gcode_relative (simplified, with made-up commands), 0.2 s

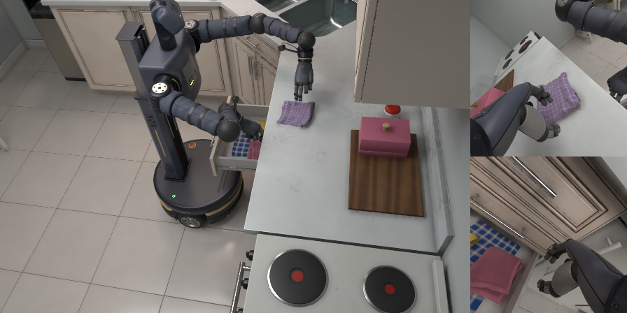R 405 -71 692, 7 0 -100, 100 1 7, 44, tips 15 17 125, 24 76 126, 6 76 125, -10 40 66, -22 40 59. L 617 -38 971, 0 -4 -100, -1 100 -4, 48, tips 15 -15 125, 24 -78 126, 6 -79 125, -10 -40 66, -22 -39 60. Base. Camera 765 -1379 2196, -22 60 -77, 97 21 -11

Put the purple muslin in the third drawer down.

T1 G91 G1 X0.0 Y0.0 Z0.0 A0.0 B0.0 C0.0 S43.8
T2 G91 G1 X0.7 Y0.4 Z-14.5 A-0.2 B0.0 C0.6 S48.7
